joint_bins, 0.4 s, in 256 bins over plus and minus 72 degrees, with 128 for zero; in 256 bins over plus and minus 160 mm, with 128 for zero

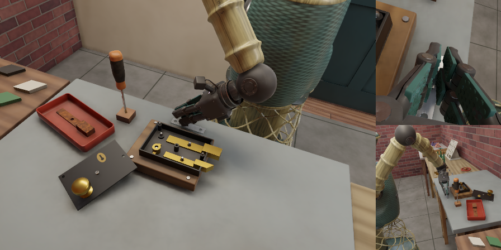R joints 139 9 45 115 -67 -90 -22, 618 -103 36, 9 -70 -71, -99 -13 0, 7. Torso joints 433. Camera 1107 143 540, -65 -30 -70, -49 87 8

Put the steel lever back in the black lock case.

131 129 129 127 130 126 125 1 128
